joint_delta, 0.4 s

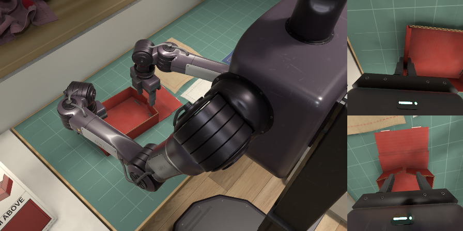R joints 17 -8 -19 77 -15 -95 -47, 507 -35 67, 0 1 -100, -99 13 0, 60. L joints 23 2 3 66 -60 -89 -131, 535 191 42, 0 0 -100, -12 -99 0, 9. Torso joints 821. Base. Camera -75 503 979, 39 -47 -79, -75 -67 3

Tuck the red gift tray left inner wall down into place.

R505499501491500502499501 L506519469472521538500497 B500500500
